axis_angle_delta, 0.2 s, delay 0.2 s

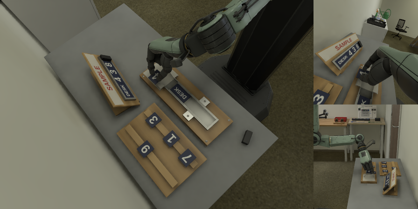R 499 -59 876, 38 1 -93, 4 -100 0, 7, tips 19 36 149, 23 70 151, 8 54 76, -13 52 68. Base. Camera 665 256 1457, -16 -35 -92, -80 59 -9

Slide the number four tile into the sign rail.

position: -2.9 -2.4 -2.2; rotation: -0.65 0.52 -0.55 0.9; gripper: 0.0; thumb: 0.1 1.0 -0.3; index: 0.0 -1.0 -0.3; middle: 0.0 0.0 0.0; ring: 0.0 -0.1 0.0
base: 0.0 0.0 0.0
